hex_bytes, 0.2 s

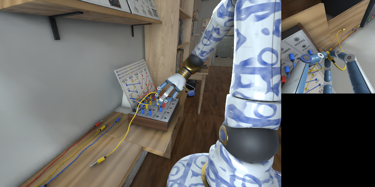R 80 282 577, -68 71 -18, -70 -70 -16, 10, tips 0 -11 145, 13 6 146, -13 5 147. Base. Camera 459, -2 39 92, 100 4 0

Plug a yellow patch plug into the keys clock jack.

67E71781A7E96FD83EFFF800800800800800800800800800800800800
